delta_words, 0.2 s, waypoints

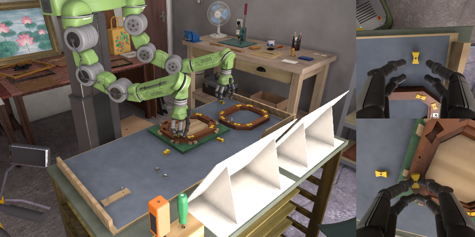R 0 683 1159, -1 100 0, 46 0 89, 5, tips 18 -10 146, 18 11 147, -18 5 143, -18 -6 143. L 268 699 1608, 0 100 0, 80 0 60, 41, tips 19 28 146, 18 -28 147, -18 -29 147, -18 28 147. Base. Camera 1633, -1 46 89, 100 2 0

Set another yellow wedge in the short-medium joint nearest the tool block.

R down 6 tipaway 0 close 5t500515493i500479490m500488494r500512494 L right 0 open 1t500500500i500499500m500500500r500501500 B500500501
